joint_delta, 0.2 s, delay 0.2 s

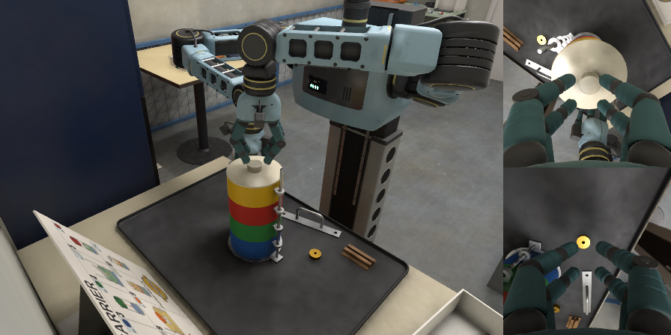R joints 93 31 -99 120 -92 82 72, 359 -54 103, 0 0 -100, -96 -28 0, 19, tips 18 -18 131, 19 18 131, -19 18 131, -19 -18 131. L joints 119 27 -104 95 -65 87 20, 458 67 261, 1 -3 -100, 72 -70 3, 27, tips 18 21 131, 19 -21 131, -19 -21 132, -19 21 131. Torso joints 673. Base. Camera 891 513 629, -57 -61 -55, -73 69 0

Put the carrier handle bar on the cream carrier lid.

R500500500500500500500501t500500500i500500500m500500500r500500500 L525492503480525520489499t500501500i500500500m500500500r500500500 B500500500
